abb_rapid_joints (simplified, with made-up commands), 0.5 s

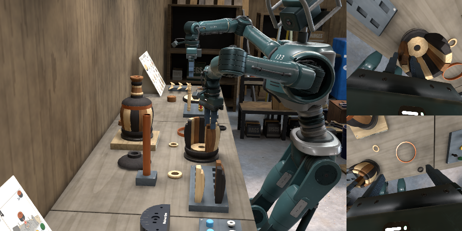R joints 130 47 -122 95 -64 88 -141, 468 -268 309, -1 0 -100, 0 -100 0, 110. L joints 105 28 -110 115 97 -72 -66, 376 76 159, 0 0 -100, 51 -86 0, 34. Torso joints 413. Base. Camera 416 1632 634, 7 -96 -27, -100 -8 2
T_ROB_R: MoveAbsJ [129.9,47.4,-122.2,95.1,-63.8,87.7,-140.5], v10, fine, tool0;
T_ROB_R: g_MoveTo 110.0;
T_ROB_L: MoveAbsJ [105.0,28.5,-110.4,115.2,96.8,-72.4,-65.7], v10, fine, tool0;
T_ROB_L: g_MoveTo 33.6;
Set_torso [412.8];
Set_base [0.0,0.0,0.0];

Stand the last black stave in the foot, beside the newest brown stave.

T_ROB_R: MoveAbsJ [129.8,47.4,-122.2,95.2,-63.9,87.6,-140.4], v10, fine, tool0;
T_ROB_L: MoveAbsJ [108.6,30.3,-109.3,116.1,100.7,-74.3,-67.4], v60, fine, tool0;
Set_torso [413.7];
Set_base [-0.2,-0.3,0.0];
